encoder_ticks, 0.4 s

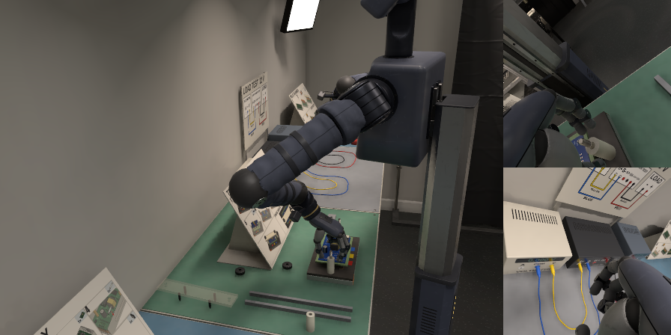R joints 16 83 -28 138 39 -82 84, 411 -360 312, 1 0 -100, 88 -48 0, 24, tips 16 20 106, 16 74 107, 6 43 74, -10 40 66, -21 39 59. L joints 51 45 -108 119 82 -65 -94, 170 151 88, -2 -1 -100, 97 26 -2, 37, tips 15 -21 125, 24 -73 126, 7 -73 125, -10 -40 66, -21 -39 59. Torso joints 929. Base. Camera -251 1221 822, 50 -78 -36, -85 -53 -5
2227,2991,1732,3620,2497,1121,3001,24,16,20,106,16,74,107,6,43,74,-10,40,66,-21,39,59,2632,2564,815,3398,2983,1312,976,37,15,-21,125,24,-73,126,7,-73,125,-10,-40,66,-21,-39,59,929,0,0,2048

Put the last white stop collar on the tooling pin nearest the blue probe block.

2226,2993,1732,3621,2498,1122,3003,24,16,20,106,16,74,107,6,43,74,-10,40,66,-21,40,59,2622,2840,836,3504,3015,1403,957,38,15,-21,124,23,-73,126,7,-73,125,-10,-40,66,-22,-39,58,929,0,0,2048
